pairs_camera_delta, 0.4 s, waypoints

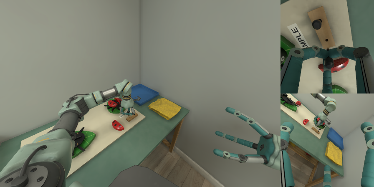R 293 136 331, -75 -24 62, 63 -56 54, 142, tips 0 -82 147, 71 41 147, -71 41 147. L -91 157 713, 0 85 53, 82 30 -48, 1, tips 0 10 131, 5 -3 132, -8 -4 132. Base. Camera 584, 0 -85 -53

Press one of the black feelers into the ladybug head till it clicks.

R: position x=+0 y=+0 z=+0 | L: position x=-88 y=+4 z=-65 rotation rx=-0.4 ry=-6.7 rz=-4.3 grip=-1 thumb thumb_x=+0 thumb_y=-3 thumb_z=-2 index index_x=-5 index_y=+3 index_z=-4 middle middle_x=+5 middle_y=+3 middle_z=-4 | base forward=+0 left=+0 turn_left=+0.0
